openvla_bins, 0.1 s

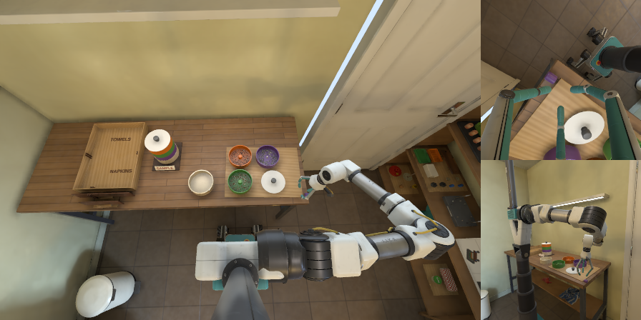R 357 174 1131, -15 41 90, -98 5 -19, 46, tips 0 -30 199, 25 15 199, -26 14 199. Base. Camera 1166, -1 -41 -91

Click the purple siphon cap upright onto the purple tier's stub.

136 129 128 127 129 133 68 128 128 128 128 128 128 128 128 128 128 128 128
